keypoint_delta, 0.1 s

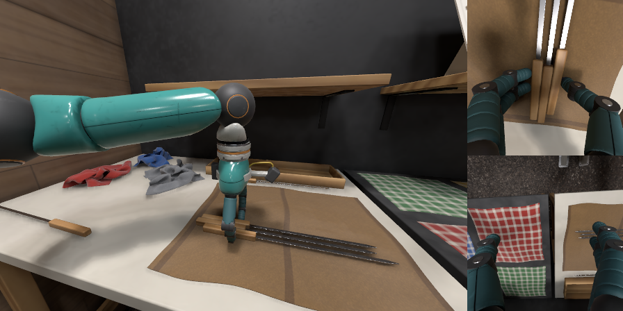R 349 44 78, 0 100 0, -97 0 24, 126, tips 0 -75 146, 12 74 147, -12 74 147. L 1 231 272, 1 100 1, -18 1 -98, 41, tips 0 31 145, 12 -27 147, -12 -28 146. Base. Head 13 17. Camera 248, 0 29 96, 100 0 0

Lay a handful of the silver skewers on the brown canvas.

L500500500498500487502500514t500506500i500492500m500492500 B500500500
